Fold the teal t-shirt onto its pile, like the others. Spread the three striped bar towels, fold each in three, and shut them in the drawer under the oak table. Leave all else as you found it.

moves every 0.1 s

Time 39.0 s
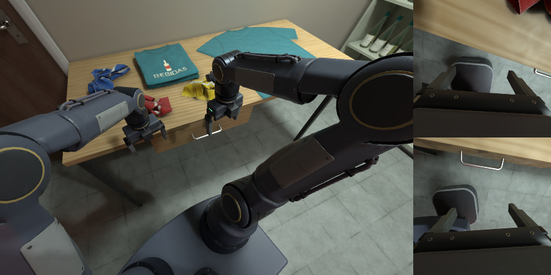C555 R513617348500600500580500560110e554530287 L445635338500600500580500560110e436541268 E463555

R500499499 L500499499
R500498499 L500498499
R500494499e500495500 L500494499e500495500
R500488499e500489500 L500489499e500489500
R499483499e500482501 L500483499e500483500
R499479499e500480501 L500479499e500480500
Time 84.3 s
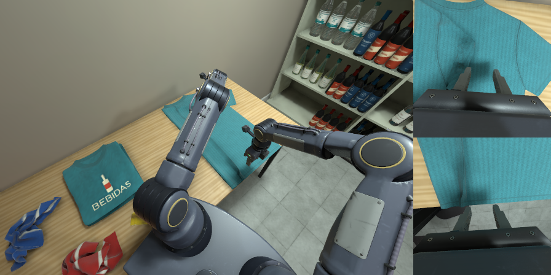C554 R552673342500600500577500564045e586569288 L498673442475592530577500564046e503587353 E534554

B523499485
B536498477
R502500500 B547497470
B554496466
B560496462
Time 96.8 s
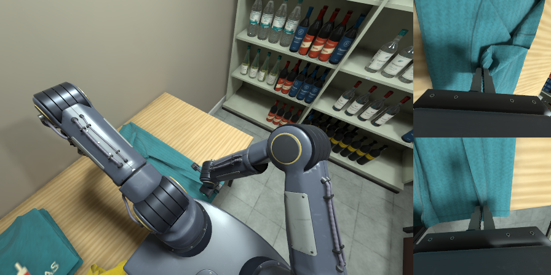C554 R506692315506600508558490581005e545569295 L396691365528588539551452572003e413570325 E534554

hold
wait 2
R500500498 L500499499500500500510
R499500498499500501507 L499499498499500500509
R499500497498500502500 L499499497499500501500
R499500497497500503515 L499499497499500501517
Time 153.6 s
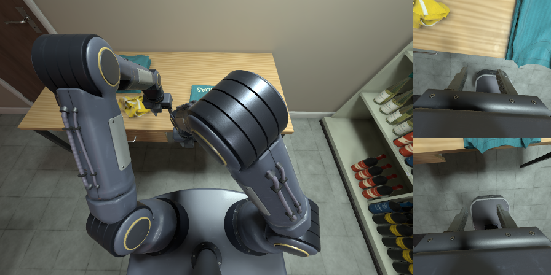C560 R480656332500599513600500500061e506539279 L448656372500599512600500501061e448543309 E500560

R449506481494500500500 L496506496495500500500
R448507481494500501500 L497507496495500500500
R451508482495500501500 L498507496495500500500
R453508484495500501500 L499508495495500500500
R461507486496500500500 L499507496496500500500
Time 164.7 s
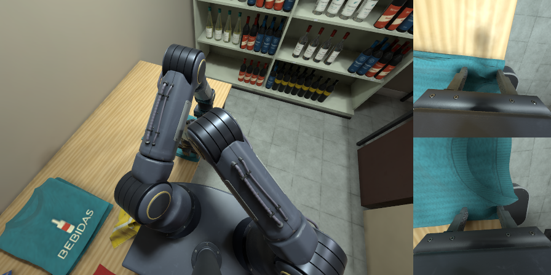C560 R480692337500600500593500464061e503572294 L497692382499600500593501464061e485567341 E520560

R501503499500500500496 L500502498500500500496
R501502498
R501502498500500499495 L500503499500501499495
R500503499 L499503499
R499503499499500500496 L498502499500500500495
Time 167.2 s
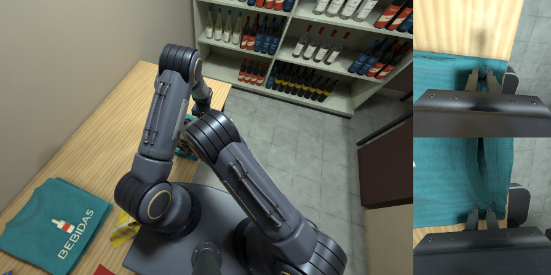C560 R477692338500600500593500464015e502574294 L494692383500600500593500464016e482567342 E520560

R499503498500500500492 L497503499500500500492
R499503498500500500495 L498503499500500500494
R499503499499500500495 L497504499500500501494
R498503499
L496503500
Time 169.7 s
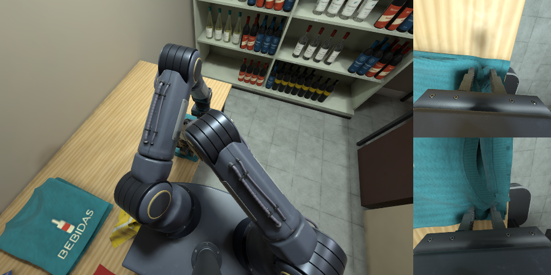C560 R477692338500600500593500464036e502573294 L495692383500600500593500464036e482567342 E520560

R504502497 L503502497
R503502497500500499506 L502502497500500500506
R503502497 L502502497
R503501497500499500505 L501502497500500500505
L502502497
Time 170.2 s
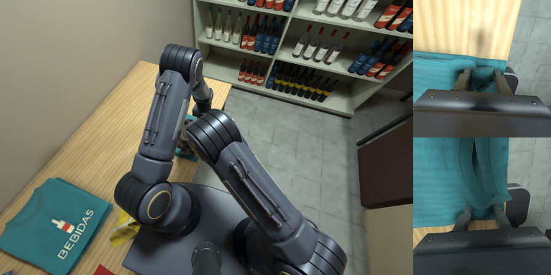C560 R478692337499600501593501464047e502573294 L496692382500600501593500464047e483567342 E520560

R503502498500500500506 L502501497499500500506
R503502497
R503501497499500499505 L501502498500500500505
R503501497499500499500 L502501497
R503501498500500499506 L502501497500500500505
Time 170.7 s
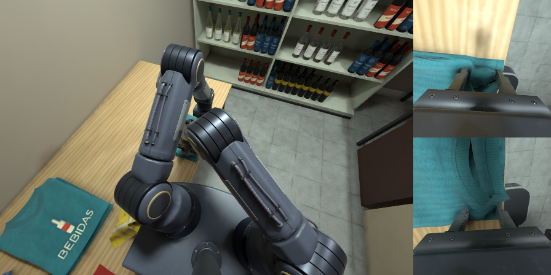C560 R479692337500600500593500464062e503572294 L497692382500600501593500464062e484567341 E520560

R503501498
R503501498 L501501498
R503501498 L502501497
R503501497 L503501497
R503501497
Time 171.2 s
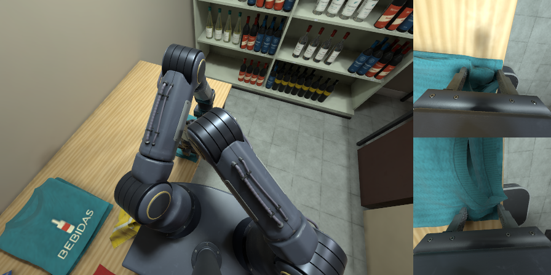C560 R480692337500600501593501464063e503572294 L497692382500600501593501464063e485567341 E520560

hold
hold
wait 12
R502497498 L501497498
R502492498 L501492498
R502487498 L501487498
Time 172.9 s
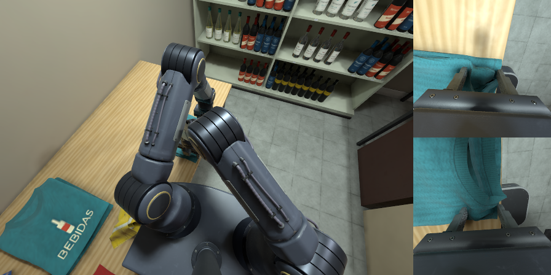C560 R480691336500600500593500464063e503571293 L497690381500600500593500464063e485566340 E520560

R501484498499500500497 L501485498500500500497
R503486498 L503486498
R505491497500500500495 L506491498500500500496
R510495495 L511495497
R514496493 L515497496
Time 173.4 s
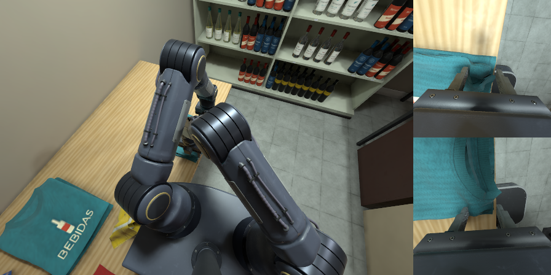C560 R483686335500600500593500464058e505566292 L500686381500600500593500464059e485563338 E520560

R515498492 L516498496
R512499493 L513498496
R506500496 L507499497
hold
hold
hold
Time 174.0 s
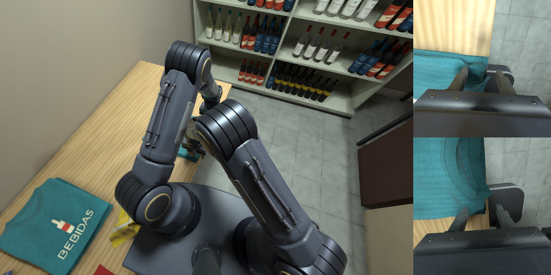C560 R487685333500600500593500464058e507563292 L505685380500600500593500464059e488563337 E520560

hold
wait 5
R500502499501500501500 L500502500500500501500
R499504499501500503500 L500504500501500503500
R499508499502500505500 L499508499502500505500
R498510500502500506500 L499510499503501506500
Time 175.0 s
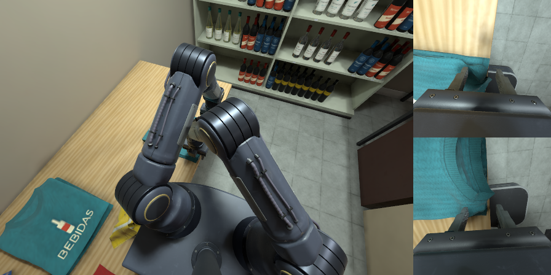C560 R486688333495600502593505464058e509564293 L504688380495600502593505464059e491564337 E520560

R497512500503500506500 L498512500503501506500
R497511500503500506500 L498511500502500506500
R497509499502500505500 L498509500502499505500e511510500
R498507499501500504500 L499506499502500504500e506507501
L499503499
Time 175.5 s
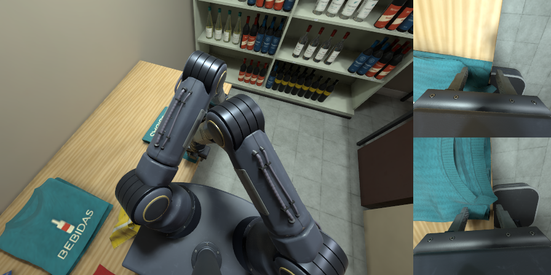C560 R484693334487599505592514464058e512566298 L503693380487599505592515464059e498569336 E520560

hold
hold
hold
hold
L500500499
R500500500
hold
R500501499
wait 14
R500500499500500500495 L500500499500500500494
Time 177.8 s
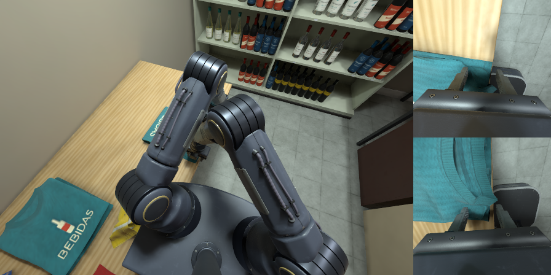C560 R484693334487599505592514464058e513567299 L503693380486599506592515464059e498569336 E520560

R499499499501500501491 L499500499500500500490
R499499500 L498500500500500501500
R498500500501500501487 L498500500500500501486
R498500500500500501500 L498500500501500501500
R498500500500500502494 L498500500501500502492
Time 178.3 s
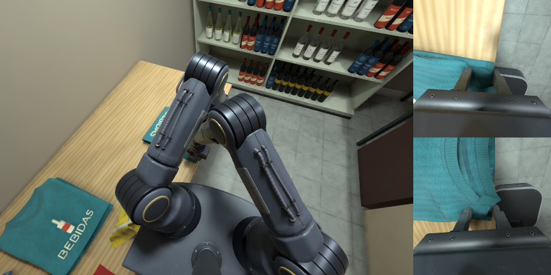C560 R484693334485599506592516464041e514567299 L502693381484599506592517465042e499569336 E520560

R498500500501500502500 L498501499
R498501500501500502495 L499501499501500502495
R498501500501500502500 L498501500501500502500
R498501500501500502496 L498502500501500502496e501503501
R498501500501500503500 L497502500501500502500e499503502
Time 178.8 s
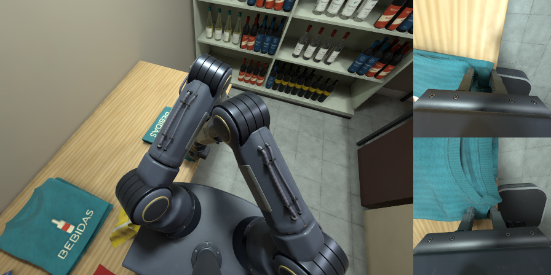C560 R482693335481598508591520465033e515567300 L501693381480598508591521465034e501570335 E520560

R497502500501500503496 L497502499501500503495e501503501
R497502501501500503500 L498502499e503504500
R497502500501500502495 L498502499500500502495e504504500
R496502501501500502500 L497502500
R497502500501500501496 L497502500500500501495
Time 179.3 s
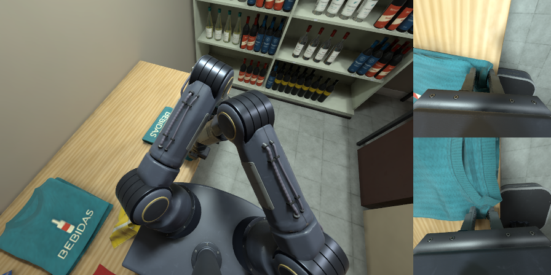C560 R481693335477597509590525465022e518567302 L500693382477597509590525465023e502571335 E520560

R497502500 L496502500
R498501500500500500495 L497502500500500500494
R497501500 L496502500
R498502499500500500495 L497502500500500499494
R497501500 L497502500
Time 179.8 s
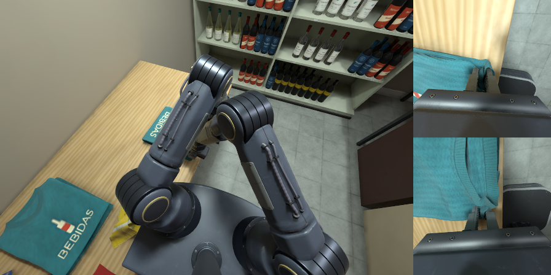C560 R480693336477597510590525465015e518567302 L499693382477597509590525465015e501571335 E520560

R497501499499500500493 L497502500500500499492
R498501499499500500493 L497502499500500500492
R498502499500500500495 L497503499500499500495
R499502499500499499495 L498503498500499500495
hold
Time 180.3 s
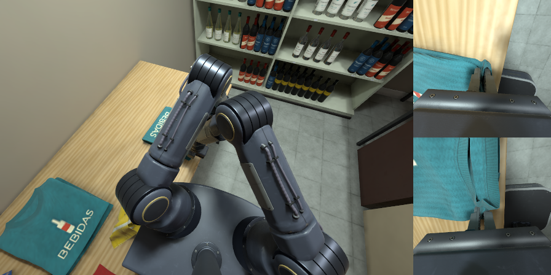C560 R479692336477597510590525465007e517567302 L498692383476597510590525466008e501570335 E520560

R500504498 L499503498
R500504498
hold
R500504497499500500500
hold
hold
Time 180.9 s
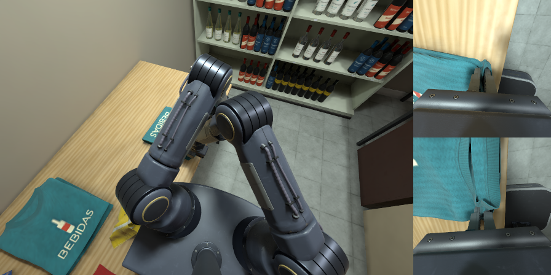C560 R479692337476597510590525465007e517567302 L498692383476597510590525466008e501570335 E520560

hold
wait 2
R500500497499500499500 L498500498499500499500
R499496498499500498500 L497495499
R497490498499500498500 L496490499499500498500
R496485499499500498500 L496485500499500497500
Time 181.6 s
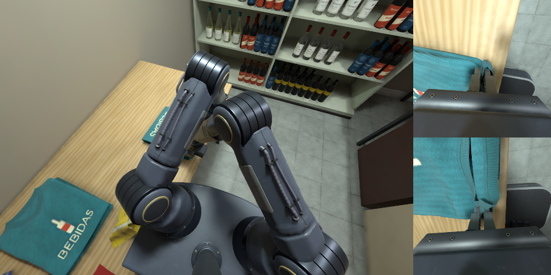C560 R478689336478597509591523465006e516565300 L497689383478597508591523465008e499568334 E520560

R496480500499500497500 L495480500499500497500
R496477501499500497500 L495476501499500497500
R495476501499500497500 L496475501499501497500
R495476502499500497500 L496476501499500497500
R496478501499500497500 L496478501499500497500
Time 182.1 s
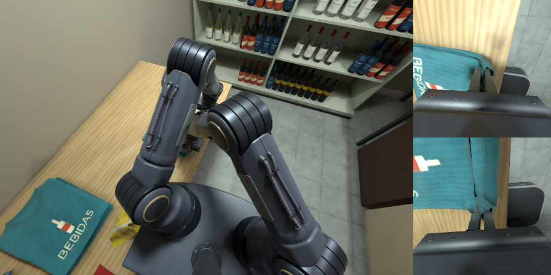C560 R476678337484598507592518465006e513559293 L495678384483598507592518465007e491559333 E520560

R496480501499500498500 L496480500499500498500
R497484500499500498500 L497484500499500498500
R498489499 L499489499
R500494499 L500494499
hold
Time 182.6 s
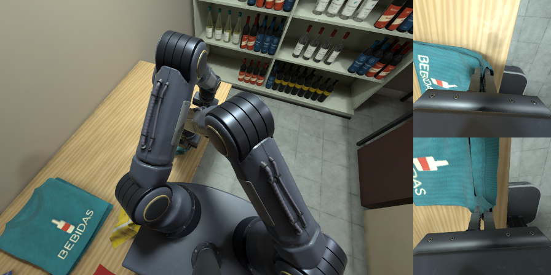C560 R475672338486599505592515465006e512557289 L493672384486599506592515465007e486555332 E520560

hold
L500499499
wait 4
Le493501504
Le483501508
Le475502511
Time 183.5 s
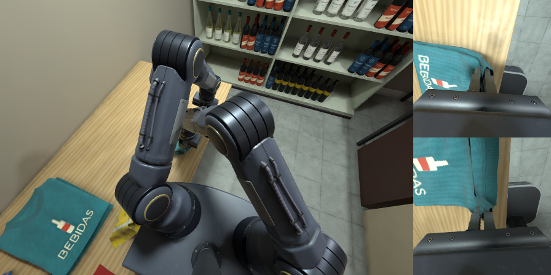C560 R475672338486599505592515465006e512557290 L493672384486599505592515465007e483555333 E520560

Le473504511
Le473505511
Le474506511
Le473508511
L501500498e473510511
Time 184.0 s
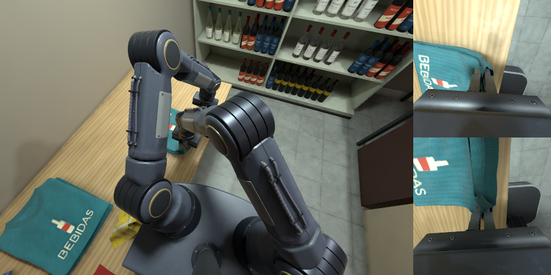C560 R475672338486599505592515465006e512556289 L493672384486599506592515465007e469557338 E520560

Le473512511
Le473513511
Le473515511
Le473517511
Le473520511
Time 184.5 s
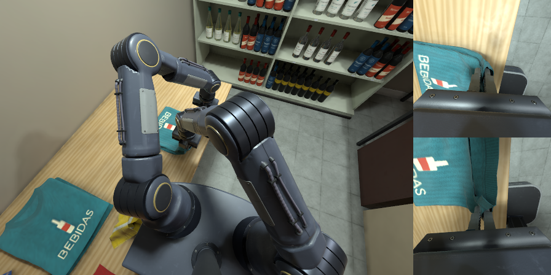C560 R475672338486599505592515465006e512556289 L493672384486599506592515465007e455563343 E520560

Le474522510
Le475524509
R499496499 L500496499500501499500e480518506
R498490500500500499500 L498491500e487506501
R496482501 L496483500499500499500e490496496
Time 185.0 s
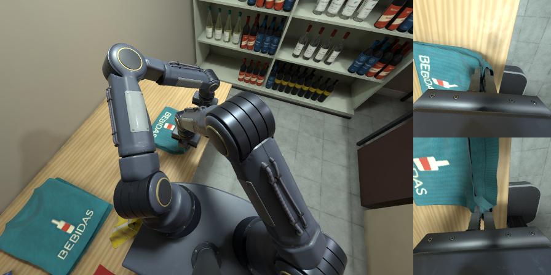C560 R474671338486599505592515465006e512556289 L493671384486599506592515464007e444572346 E520560

R495476501499500498500 L495476500499500498500
R494470501499500498500 L494469501499500498500
R493465502499500497500 L494465502499500497500
R493463502499500497500 L494463502499500497500
R493463502499500497500 L493462502499500497500
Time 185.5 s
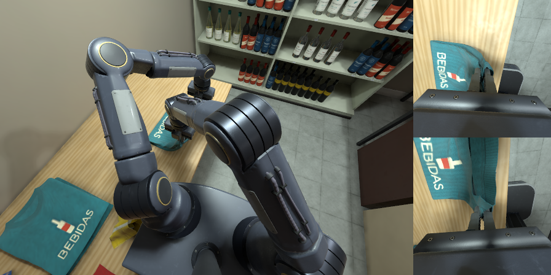C560 R471655339491599504593510465006e512551283 L490655385491599504593510464007e438564341 E520560

R495463501499500497500 L495462501499500497500e490488488
R496463500499500497500 L497463500499500497500e491490490
R498462500499501497500 L498462500499500498500
R499461499 L499461500499500498500
R500460498499500498500 L501459499499500498500
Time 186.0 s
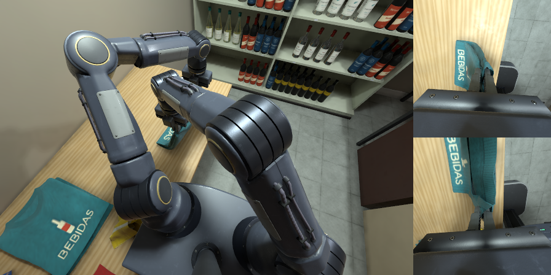C560 R469636340495600502593505464006e513547279 L488636386495600502593505464007e435557334 E520560

R500456498 L501456499
R500454499499500498500 L501454498499500499500
R501454499e502496494 L501454498499500498500e498496495
R501456499 L500455499e494503500
R501459498500500498500 L500460499499500499500e495507504
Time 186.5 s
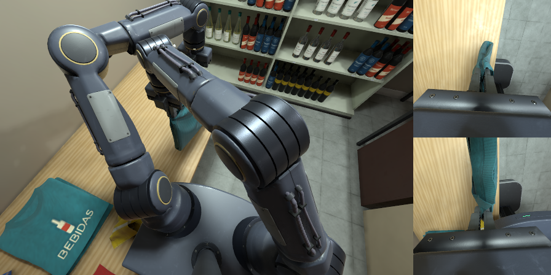C560 R469613340498600501593503464006e515544276 L488613386498600501593502464007e434553330 E520560

R501466498 L501467499499500499500e498505504
R501475498499499498500 L501475499e499505504
R504482497499497499500 L501481497500497499500e499503502
R510489493500493499500 L502487495500492499500
R519492488500489500500 L504491492500489500500
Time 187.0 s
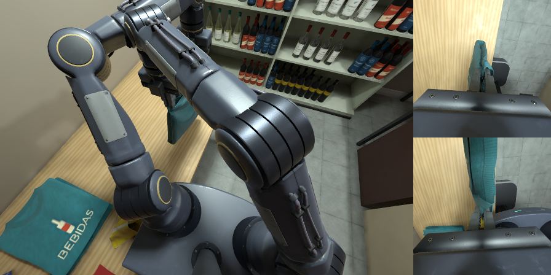C560 R471601339500600500595500468006e517543275 L488601386500600500595500469007e433554331 E520560

R527493482500487500500 L506493489500488500500
R532494481500487500500 L506495488500488500500
R531496481500488500500 L505496488500488500500
R530497484500488500500 L505497488500487500500
R527498486500488500500 L505498488500487500500
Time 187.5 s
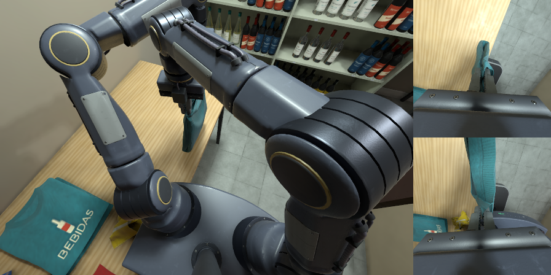C560 R485599331500600500600500490006e530533266 L490599381500600500599500490007e434550328 E520560

R526498487500488499500 L504498488500488500500
R525499487500488499500 L504498487500488500500e497497495
R525498487500488500500 L504498487500488500500
R525499488500488500500 L504499487500488500500
R525498489500488500500 L504498486500488500500
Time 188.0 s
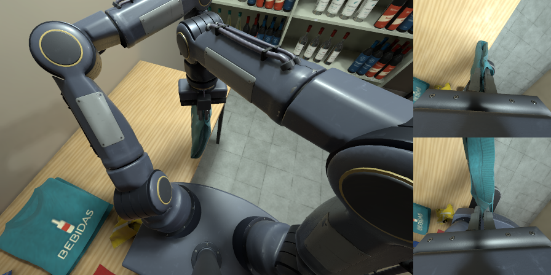C560 R498599325500600500599500511006e541528260 L492599375500600500599500511007e433548325 E520560

R525499489500488500500 L504498485500488500500
R525498490500488500500 L504498485500487500500
R525499491500488499500 L505498485500487500500
R525498491500487499500 L505499485500488500500
R525499491499487500500 L504499484500488500500
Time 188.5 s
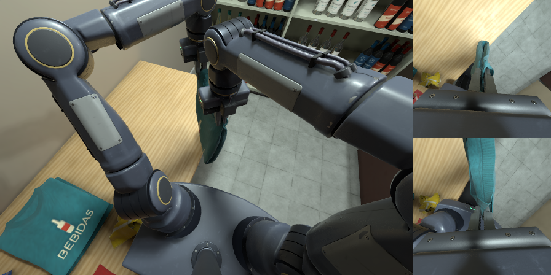C560 R510598321500600500594499533006e551526255 L494598368500600500594500533007e433544320 E520560

R525498491499488500500 L504498483500488500500
R524499492500488500500 L505498483500487500500
R523498492501488500500 L505498483500488500500
R524499492500488500500 L505499482500488500500
R523499493500488500500 L506498482500488500500
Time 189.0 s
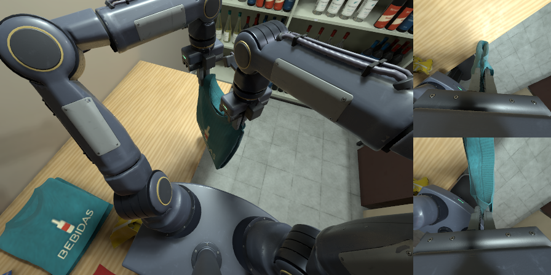C560 R522598318500600500585500552006e560525250 L496598360500600500585500552007e433540314 E520560

R523499494500487499500 L506498482500487500500e500495492
R523498494500488499500 L506498482500488500500e500496492
R523498495500488500500 L505499481500488500500e500495491
R522499495500488500500 L506499480500488500500e501494491
R522499495500487500500 L507498480500487500500e501494491
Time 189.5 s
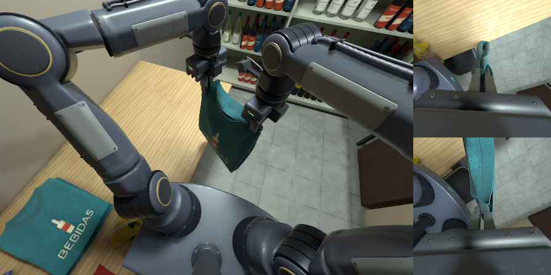C560 R534598315500600500572500570006e567525246 L499598351500600500572500569007e433537310 E520560

R521499495500488500500 L507498480500487500500
R521498496500488500500 L507499480500488500500
R520498496500488499500 L507499480500488500500
R520499496500487499500 L508498479500488500500
R519499496500488500500 L508498479500488500500
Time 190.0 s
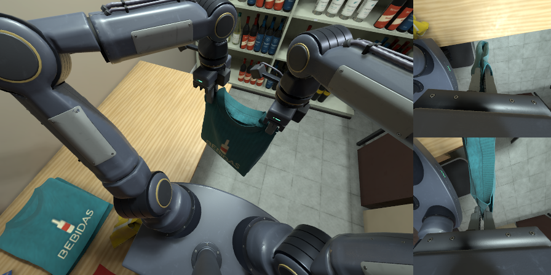C560 R544598314500600500555500584006e572526242 L503598342500600500555500583007e434534305 E520560

R520499497500488500500 L509498478500488500500
R519498497500488500500 L509499479500488500500
R517499498500489500500 L508499481500489500500
R513499498500491500500 L507499483500491500500
R509499498500493500500 L505499487500493499500
